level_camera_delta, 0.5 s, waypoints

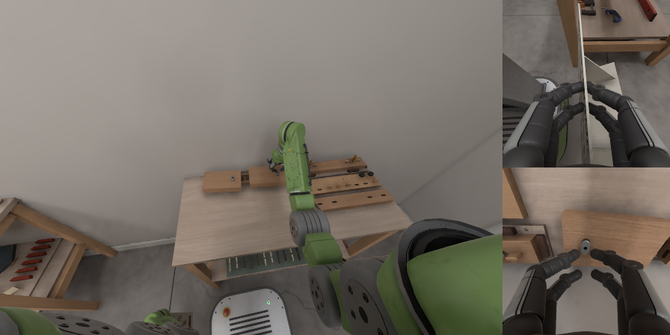R 128 603 535, -6 97 25, -98 -1 -19, 15, tips 18 -17 146, 18 14 145, -18 15 145, -18 -15 146. L -328 1033 -203, 9 71 -70, -99 2 -11, 0, tips 19 3 145, 18 -9 145, -18 -9 145, -18 4 145. Base. Camera 1554, 0 75 66, 100 0 0

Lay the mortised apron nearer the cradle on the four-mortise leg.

R496494494512547497534t500482501i500521501m500520501r500480501 L500500500499500501500t500474483i500537472m500537474r500468478 B500500500
